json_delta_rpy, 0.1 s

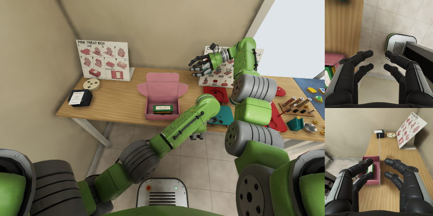R 673 -171 1165, 0 88 -47, 100 0 -1, 25, tips 19 -21 147, 18 21 146, -18 21 147, -18 -21 146. L 379 -174 970, -1 0 -100, -99 -11 1, 26, tips 19 21 146, 18 -21 147, -18 -21 147, -18 20 146. Base. Head 0 55. Camera 105 -4 1599, 57 0 -82, 0 -100 0

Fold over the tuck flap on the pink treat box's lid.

{"right": {"position": {"x": 0.6, "y": 0.6, "z": -0.1}}, "left": {"position": {"x": 0.3, "y": 0.3, "z": -0.1}}}
